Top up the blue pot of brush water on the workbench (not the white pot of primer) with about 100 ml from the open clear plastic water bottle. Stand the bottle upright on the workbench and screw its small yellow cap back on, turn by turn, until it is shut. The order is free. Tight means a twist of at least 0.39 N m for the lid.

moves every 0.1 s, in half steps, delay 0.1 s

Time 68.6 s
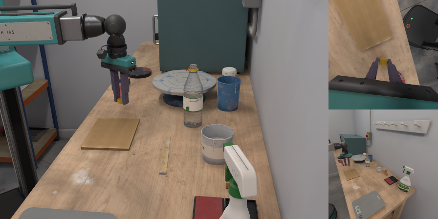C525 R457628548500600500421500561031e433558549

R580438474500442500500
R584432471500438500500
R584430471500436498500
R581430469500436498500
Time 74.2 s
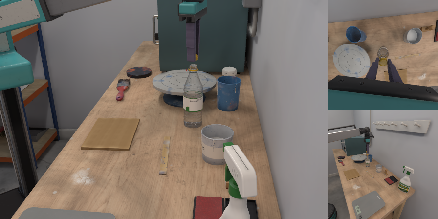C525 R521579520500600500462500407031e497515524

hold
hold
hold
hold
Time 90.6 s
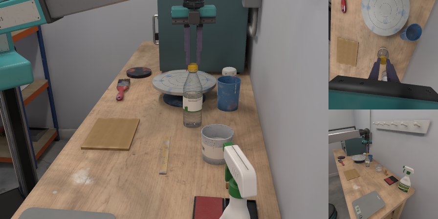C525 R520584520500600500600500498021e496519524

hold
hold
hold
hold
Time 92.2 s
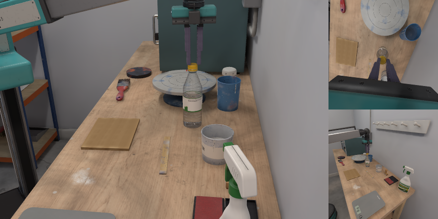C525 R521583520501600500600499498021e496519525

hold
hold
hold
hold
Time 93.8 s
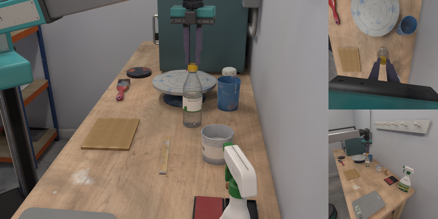C525 R520584520500600500596500474021e497520524

R504506499
hold
hold
hold
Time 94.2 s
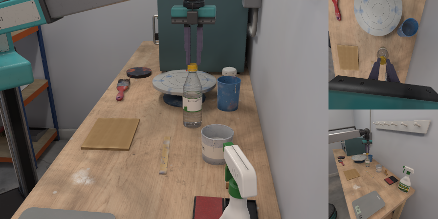C525 R521584520500600500598499482021e497519525

R500502500
R500500500
hold
hold
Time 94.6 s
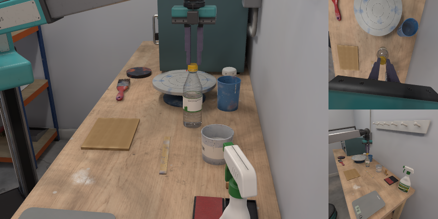C525 R521584520500600500598500482021e497519525

R500498500
R500494500
R498492498
R494496499500500502500
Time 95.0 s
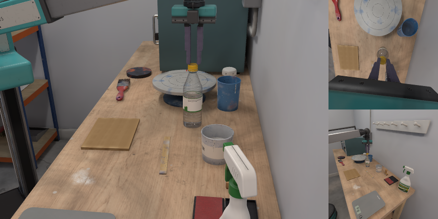C525 R521583520500600500598500482021e497518525

R494506499
R498514500
R500520500
R502526500500502502500
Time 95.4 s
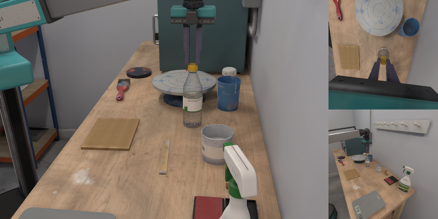C525 R520584520500600500598500482021e496519524

R502528500500530502500
R502528500500566502500
R502528500500588502500
R502528500500592502500
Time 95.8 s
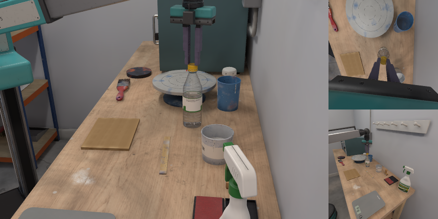C525 R520584520500600500589500453021e497519524

R502528500500588502500
R502528500500558502500
hold
hold
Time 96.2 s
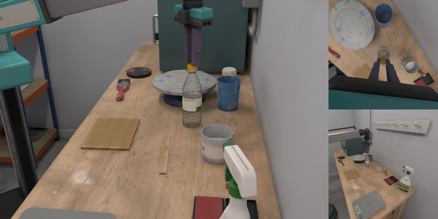C525 R520584520500600500556500417021e497519524

hold
hold
R502530500
R502532500500506502500
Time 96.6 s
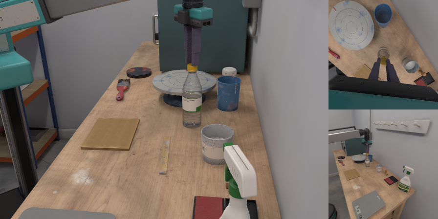C525 R520584520500600500556500417021e497519524

R502532500500530502500
R502532500500552502500
R504532501500542502500
hold
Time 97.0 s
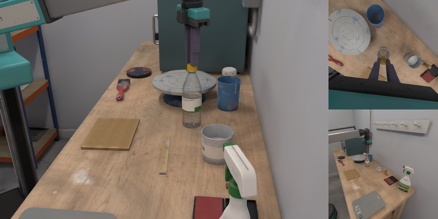C525 R520584520500600500536500407021e496520524

hold
hold
hold
R504536499
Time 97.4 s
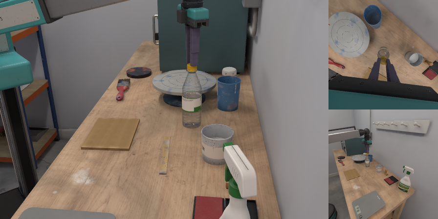C525 R520584520500600500533500406021e497520524

R504538499500508502500
R504538499500536502500
R506504499500496500500
hold
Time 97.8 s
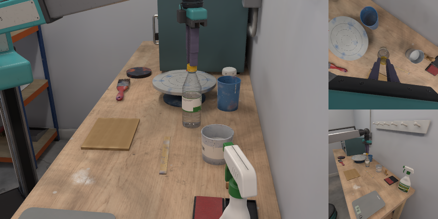C525 R520584520500600499522499403021e497520524

hold
hold
hold
hold
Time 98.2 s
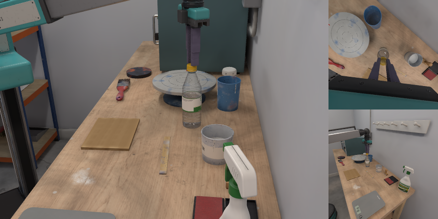C525 R520584520500600499534499406021e496519525

hold
R500500500
R500496500500496502500
R500494500500464502500
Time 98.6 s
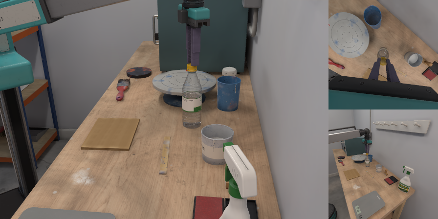C525 R520584520500600500534500406021e496519524

R500496500500430500500
R500498500500434500500
R500500500500466500500
hold
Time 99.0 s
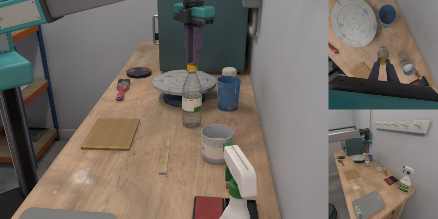C525 R520583520500600499567500426021e497518525

hold
hold
R498502498
R498504498502500500500
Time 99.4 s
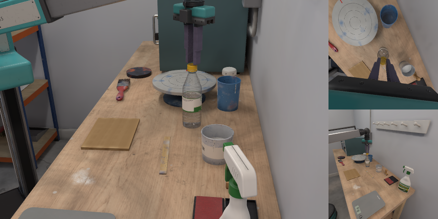C525 R520583520500600499568500427021e497518525

R498510498
R500518498
R502528500
R502540500500506502500
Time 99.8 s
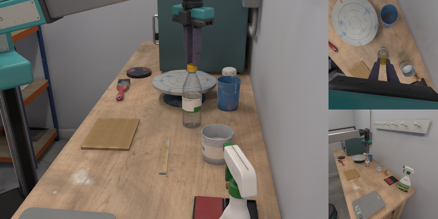C525 R520584520500600500568500427021e496519524

R502542500501536504500
R502542500501570504500
R508506498500484500500
hold
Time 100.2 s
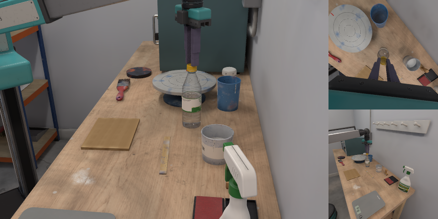C525 R520584519500600500546500411021e497520524

hold
hold
R500506502
hold
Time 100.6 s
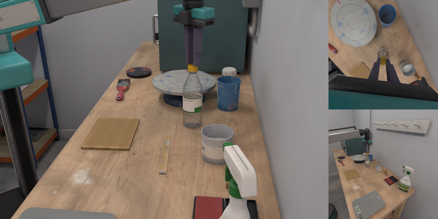C525 R520584519501600500566500425021e496519523

hold
R500500502
R500496502500494500500
R500494502500464500500
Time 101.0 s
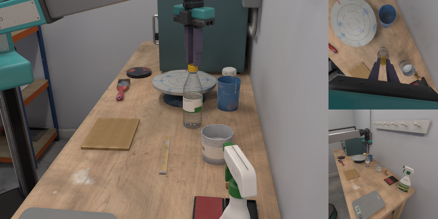C525 R521583519500600500566500425021e496519524

R500496500500430500500
R500500500500432500500
R500502500500464500500
R500500500
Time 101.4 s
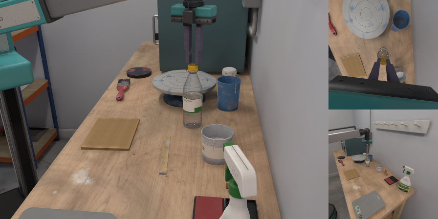C525 R521583519500600500590500457021e496518524

hold
hold
hold
R497500497
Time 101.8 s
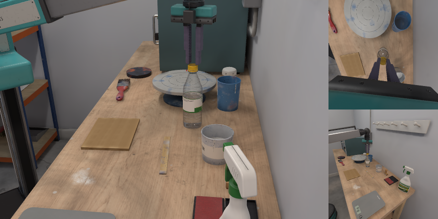C525 R521583519501600500591500458021e496518524

R497502495500500502500
R497512497
R502520500
R502522500
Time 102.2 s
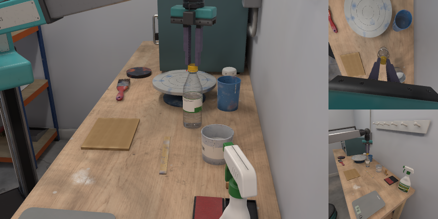C525 R520584519500600500591500458021e496519523

R502530500500506502500
R502530500500536502500
R502530500500570502500
R504530501500588502500
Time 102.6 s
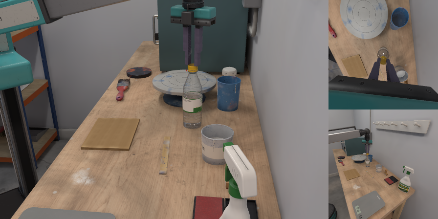C525 R520584519500600500582500443021e497519523

R504530499500592502500
R504530499500586502500
R502530500500556502500
R502530500500524502500
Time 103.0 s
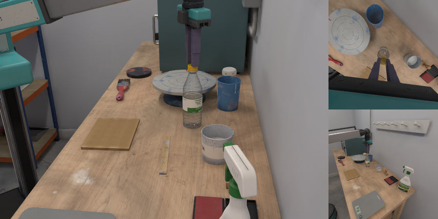C525 R520584519500600500536500407021e497519523

hold
hold
hold
hold
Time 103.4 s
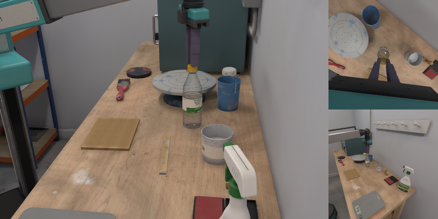C525 R520584519500600500531500405021e497519523

R502512500
R502492500
R502464500
R500434500500500500540
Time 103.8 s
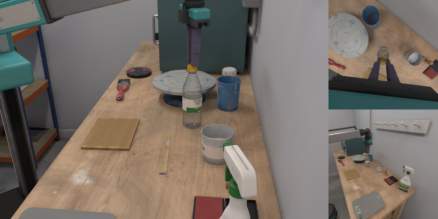C525 R521583519499600500531501405021e497519523

R498422500500500500540
R502428500500500500540
R502440500500500500540
R500452500500500500540
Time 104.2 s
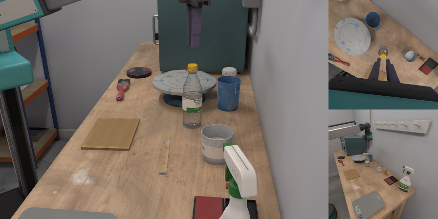C525 R521567519499600500531501405026e497506523

R498472500500500500540
R500492500500500500540
R500502500500500500540
R500502500500500500540
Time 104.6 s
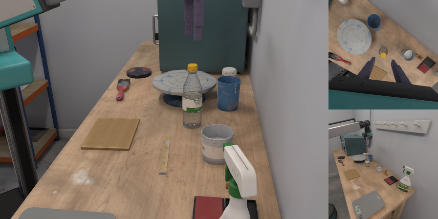C525 R520562519499600500531501405061e497500523

R500500500500500500540
R502500500500500500540
R502500500500500500530
hold
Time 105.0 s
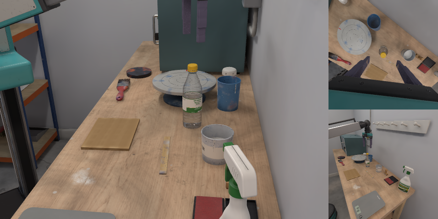C525 R521562519499600500531500405101e498500523

hold
hold
hold
hold
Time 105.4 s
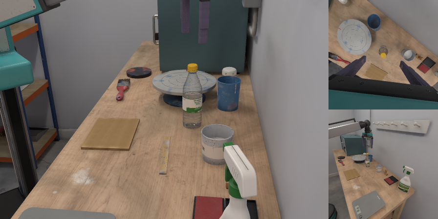C525 R521562519499600500531500405128e498500523

hold
hold
hold
hold
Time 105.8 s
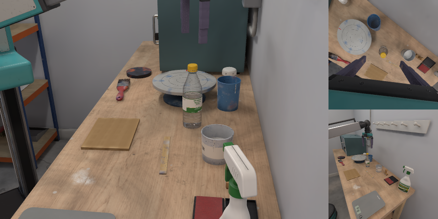C525 R521562519499600500531500405128e498500523

hold
hold
hold
hold
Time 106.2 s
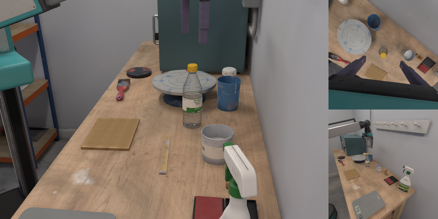C525 R521562519499600500531500405128e498500523

hold
hold
hold
hold
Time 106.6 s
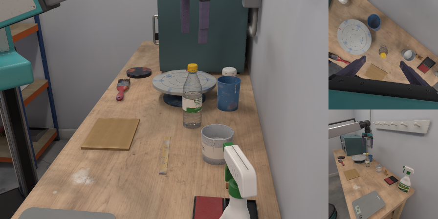C525 R521562519499600500531500405128e498500523

hold
hold
hold
hold
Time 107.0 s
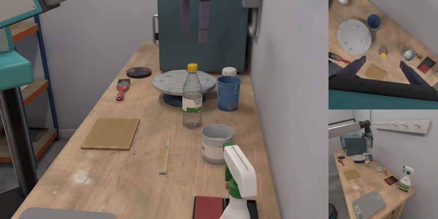C525 R521562519499600500531500405128e498500523

hold
hold
hold
hold
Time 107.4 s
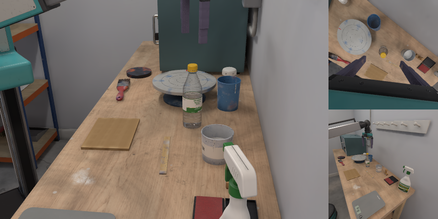C525 R521562519499600500531500405128e498500523

done
